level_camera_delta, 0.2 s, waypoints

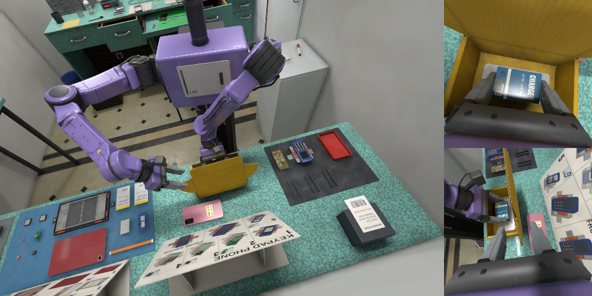R -201 613 304, 62 77 16, 25 0 -97, 48. L -95 766 405, 13 83 -54, -97 -1 -25, 84. Base. Camera 821, -8 82 57, 100 10 0

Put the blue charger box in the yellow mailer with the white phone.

R521522507 L500518501500500500490 B500500500
